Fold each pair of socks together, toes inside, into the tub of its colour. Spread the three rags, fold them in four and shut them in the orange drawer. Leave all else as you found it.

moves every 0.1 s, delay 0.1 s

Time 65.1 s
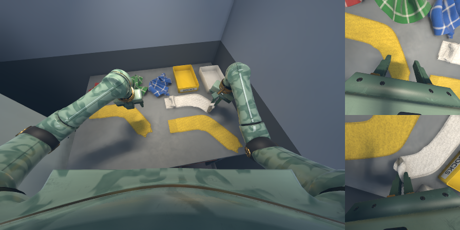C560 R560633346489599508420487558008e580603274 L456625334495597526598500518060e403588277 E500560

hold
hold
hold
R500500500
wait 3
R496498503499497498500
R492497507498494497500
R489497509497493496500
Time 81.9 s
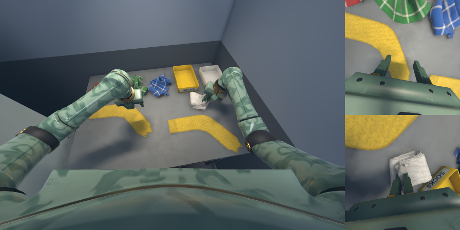C560 R549641356468594510410467529008e580600279 L456625334495597526598500518060e403588277 E500560

hold
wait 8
R502499499499501496505
R503499499497503491511
R503498499496503489500
R502498498496503489509
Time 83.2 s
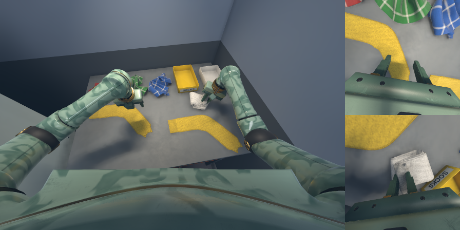C560 R550641355476597508409475532019e579600280 L456625334495597526598500518060e403588277 E500560

R503498498496503489500
R504498498496503489513
R503497498497504492500
R503498497498505495513
R504498497498506496500
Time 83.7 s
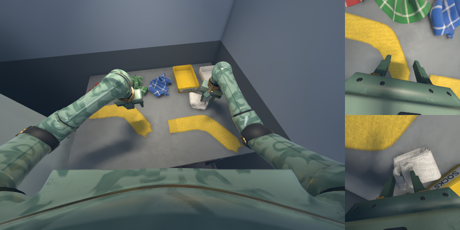C560 R551640354494600503408493539053e576598284 L456625334495597526598500518060e403588277 E500560

R505498496498506496512
R506498496498505496500
R506498496499505497500
hold
hold
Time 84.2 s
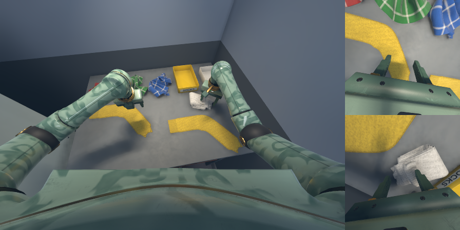C560 R554639353500600500412500548066e575598284 L456625334495597526598500518060e403588277 E500560

hold
hold
R502502498501499503506
R503505497503498506512
R503507498504498508500
R501507499504498508500
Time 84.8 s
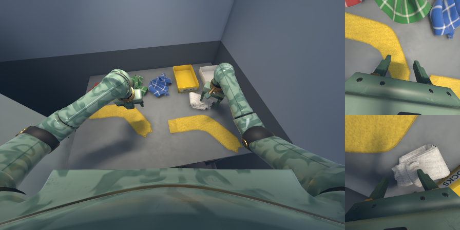C560 R555641352494600503412494546078e577599282 L456625334495597526598500518060e403588277 E500560

R501507499503499505500
R500507499
R500507499
R500507500
R500507500
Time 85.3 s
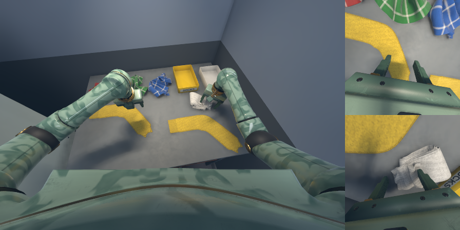C560 R555645352488599506412487545078e580601279 L456625334495597526598500518060e403588277 E500560

R500507499
R501506499
hold
hold
hold
R501504499499500499500
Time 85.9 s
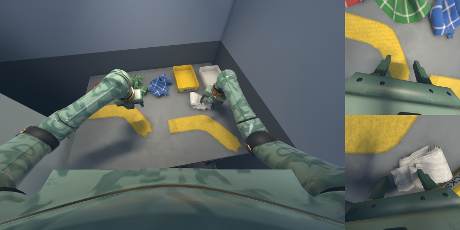C560 R555646352487599507412485545078e580601279 L456625334495597526598500518060e403588277 E500560

R500504499499500499493
R499504499
R499503500499500498492
R497503501
R497504501499500499492
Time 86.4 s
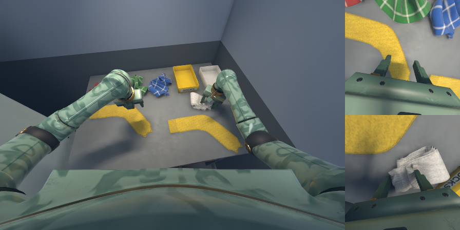C560 R554646353487599507412485545064e580601279 L456625334495597526598500518060e403588277 E500560

R496504501
R497504501499500499492
R496504501
R496505500499500498492
R496505501
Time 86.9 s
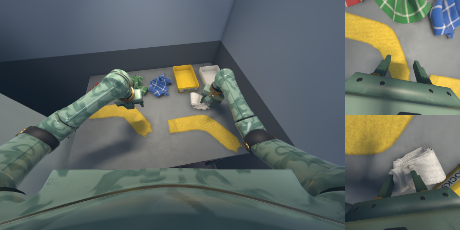C560 R552646354486599507412485545041e579600280 L456625334495596526598500518060e403588277 E500560

R496505501499500499493e492500502
R496505501e492500502
R496506500498500499492e495500502
R495506501
R496506501499500499474
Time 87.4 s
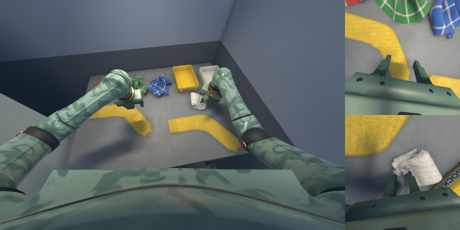C560 R550645355487599507412485545026e576600281 L456625334495596526598500518060e403588277 E500560

R495506501
R496506500
hold
hold
hold
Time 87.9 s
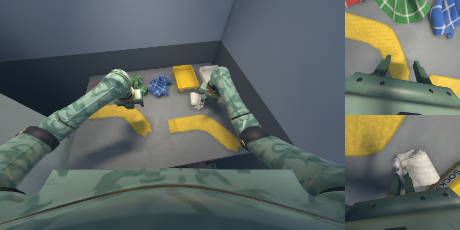C560 R548645356488599507412486545011e575599283 L456624334495596526598500518060e403588277 E500560

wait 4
R498500499
R498493499500502501500
R497487501
R497482501500502501500
R497480502501503502500
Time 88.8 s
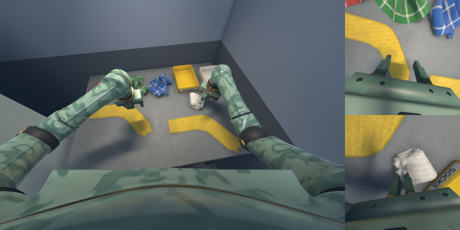C560 R548641356487599507413485546011e575599282 L456624334495597526598500518060e403588277 E500560

R497480503501504502500
R496479505502506503500
R495478508503508504500
R493477511504509505500
R492476513504509505500
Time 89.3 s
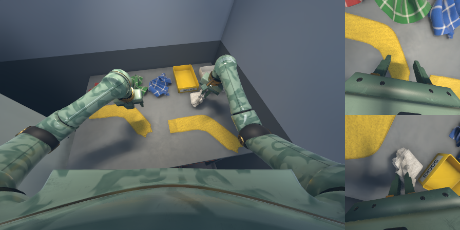C560 R546630359482598512419478554011e574598284 L456624334495597526598500518060e403588277 E500560

R492475516504510505500
R492476517504510505500
R495486511503506504500
R498495504
R500499500
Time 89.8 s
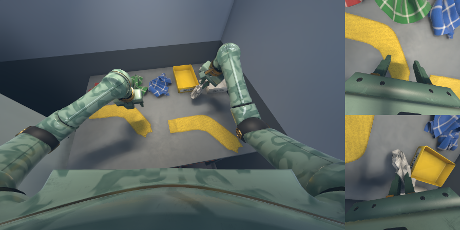C560 R542620365477595521429469563011e572594288 L456624334495597526598500518060e403588277 E500560

hold
hold
hold
hold
hold
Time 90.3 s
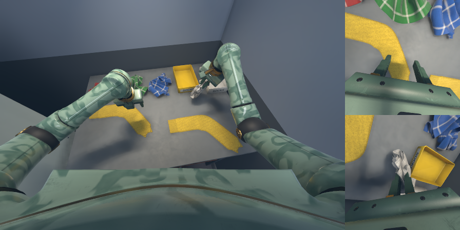C560 R542620366477595521429469563011e572594288 L456624334495597526598500518060e403588277 E500560

hold
Le503504498
Le511513493
Re496500500 Le519522488
Le525526486
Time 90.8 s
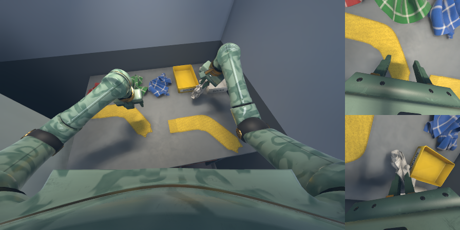C560 R542620366477595521429469563011e572594288 L456625334495597526598500518060e405591275 E500560

Le529527485
R500500500500501500500 Le532525485
Le529519487
R500499499
hold
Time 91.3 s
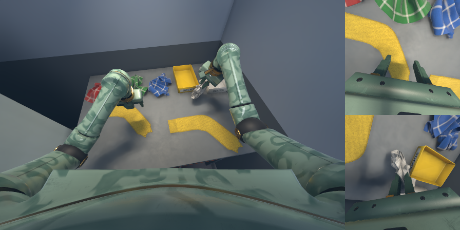C560 R542620366477595521429469563011e571595288 L456625334496597525598500518060e419604268 E500560

hold
L500500500
hold
R501499501500501500500 L499500500500500500497
R509495506502506498500 L494501503498502500500
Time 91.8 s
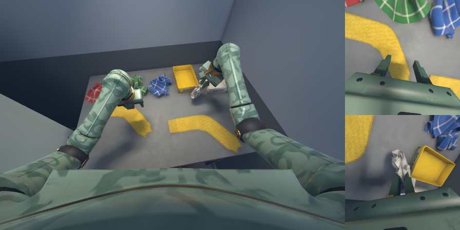C560 R542620365477595521429469563011e571595288 L456625334495596526598500518060e420604267 E500560

R519490512505511496500 L488503508497504500497
R525487516507514495500 L485504510497505500500
R526487517508516495500 L484505510497506500497
R526487516507516495500 L484505510497506499500
R526487516507515495500 L484504511497506499497
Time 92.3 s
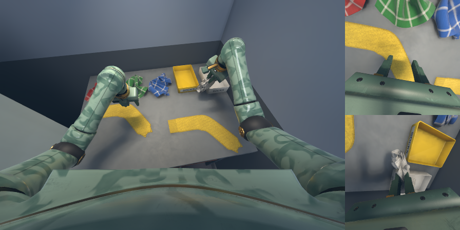C560 R553615373490594533442467575011e574593289 L449627338497598521599501510051e417602269 E500560

R526487516507515495500 L484504511497505500500e497496505
R526487516507515495500 L484505510497505500500e499496505
R526487515507515495500 L484504510497506500500e498496506
R525486514507515495500 L484503510497506500500e496494507
R516491509505510497500 L490503506498503500500
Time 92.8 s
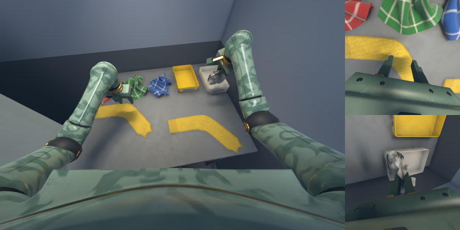C560 R566608382509589545460462584011e577590292 L441629344500599515600500499048e415599272 E500560

L496501502499501500497
R501499500
hold
hold
hold
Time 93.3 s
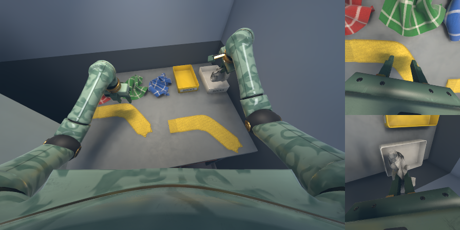C560 R569607383513588547465460585011e578588293 L439630345500599513600500497045e414598273 E500560

R500499499 B500500501
B500500509
B500500525
B500501542
B500501554
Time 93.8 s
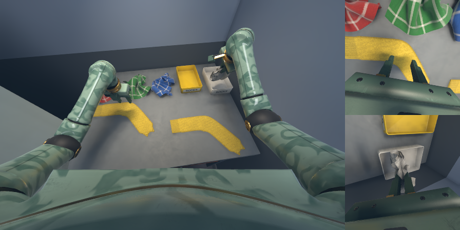C560 R569607383513588547465460585011e579589292 L439630345500599513600500497045e415598275 E500560

B500501556
L500499499 B500500547
B500500530
hold
hold
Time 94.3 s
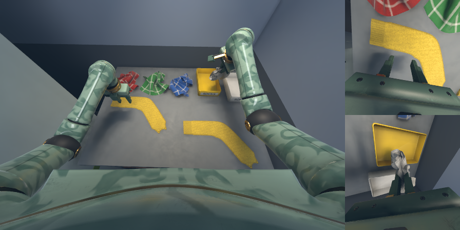C560 R569607383513588546465460585011e578588293 L439630345500599513600500497045e414598273 E500560

hold
hold
hold
hold
R518500503501504499500
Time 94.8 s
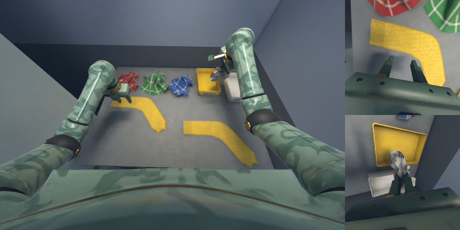C560 R569607383513588546465460585011e578588293 L439630345500599513600500497045e414598273 E500560

R535501507502508497500
R544502509503509497500
R544502509503509497500
R543501509503509496500
R543501509503509496500
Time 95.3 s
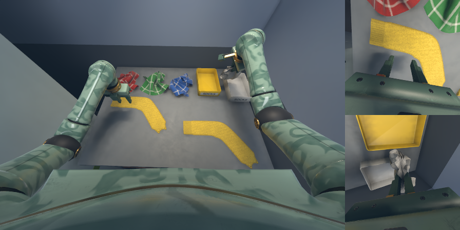C560 R588608388523585547475459588011e584586293 L439630345500599513600500497045e414598273 E500560

R543501508504510496500
R540501507503509497500
R524500504502505498500
R509499501
hold
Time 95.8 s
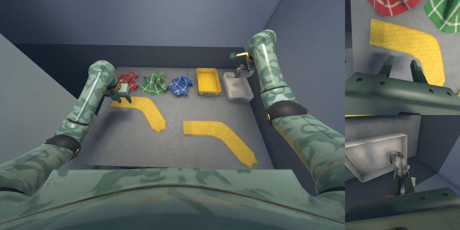C560 R606609391534582546484457589011e591580295 L439630345500599513600500497045e414598273 E500560

hold
hold
R500500500
R500500500500501500500
hold
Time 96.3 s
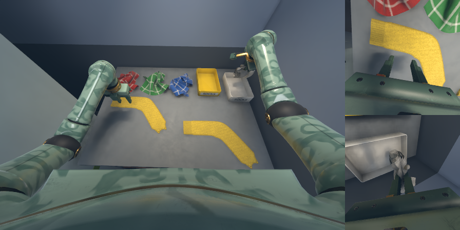C560 R606609392534582546484457589011e591580295 L439630345500599513600500497045e414598273 E500560

hold
R500499499
hold
hold
hold
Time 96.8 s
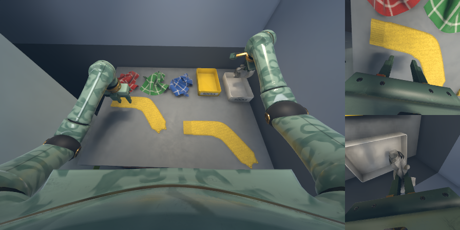C560 R606609391534582546484457589011e591580295 L439630345500599513600500497045e414598273 E500560

hold
hold
hold
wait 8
R497508503501500501500
R494517506
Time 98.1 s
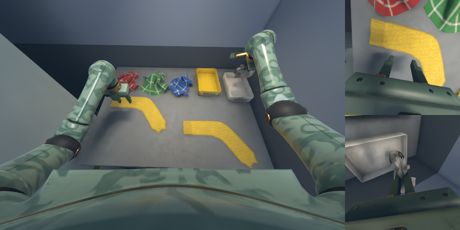C560 R606609392534582546484457589011e591580295 L439630345500599513600500497045e414598273 E500560

R494521506500501501500
R496519504500501502500
R498517502
R499517500
R500516499501500501500
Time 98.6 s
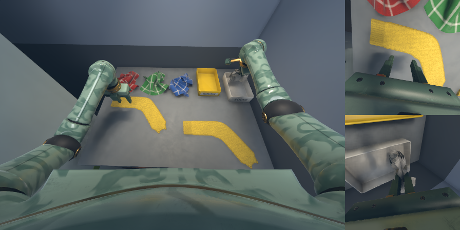C560 R603619394532583546486456589011e588580296 L439630345500599513600500497045e414598273 E500560

R500515499
R501513499
R501513499500500501500
R500513497499500502500
R500513495498501503500
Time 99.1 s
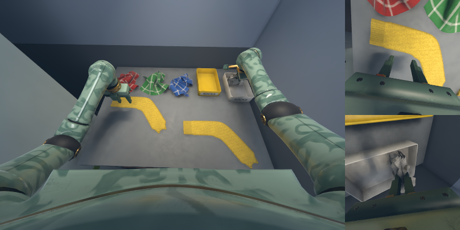C560 R604627394531583546486456589011e588581296 L439630345500599513600500497045e414598273 E500560

R500514492497502503500
R501514489497502503500
R501512487497501502500
R501511487497501502500
R500510488497502503500
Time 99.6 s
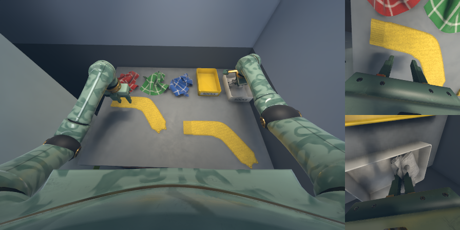C560 R604635389528587541489460591011e588583294 L439630345500599513600500497045e414598273 E500560

R500510488496502503500
R501508488496502502500
R501507488495502502500
R501507488495501502500
R500507488495501502500
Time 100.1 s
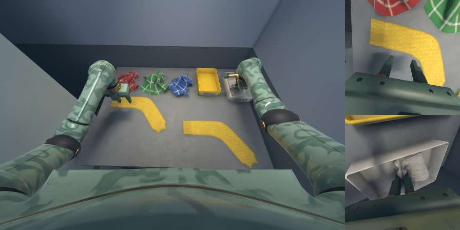C560 R604639383526591534493467594011e589586292 L439630345500599513600500497045e414598273 E500560

R500507488496501502500
R500505489496501502500
R501502492497501501500
hold
hold
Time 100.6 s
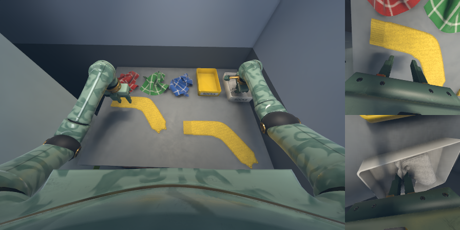C560 R604642378524593528495473596011e589587290 L439630345500599513600500497045e414598273 E500560

R500501499
hold
hold
R500500499
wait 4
R500500496497501500510
R500500494494502500518
R500500494493502500500
R499498495494501500513
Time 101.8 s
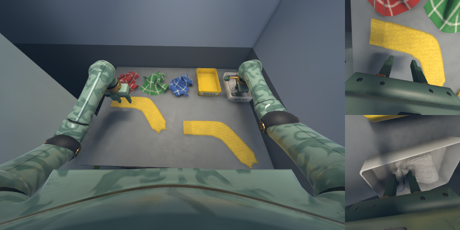C560 R605642377524594524496477597029e589586291 L439630345500599513600500497045e414598273 E500560

R499498494494501500500
R500497494494502501500
R500494496
R499491497
R499487498
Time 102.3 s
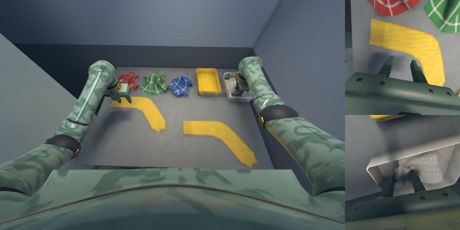C560 R604641374524596514499486599042e587583294 L439630345500599513600500497045e414598273 E500560

R497483497500500500503
R493480496503500501500
R488478494505499503500
R484475490507498504500
R481474489507498504500
